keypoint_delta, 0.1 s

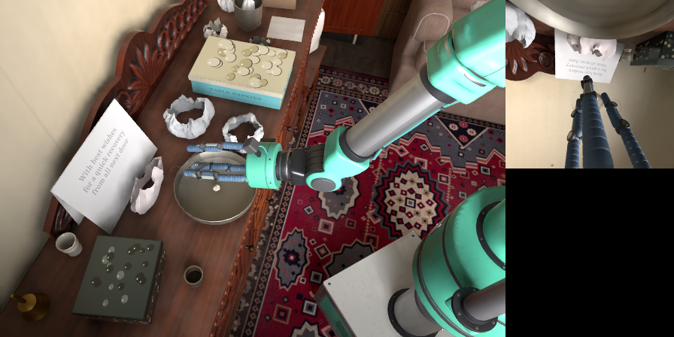R -126 701 469, -95 23 19, 5 76 -64, 49. Camera 871, 1 84 54, 100 -1 0

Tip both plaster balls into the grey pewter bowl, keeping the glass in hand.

R499498499496494479504498525
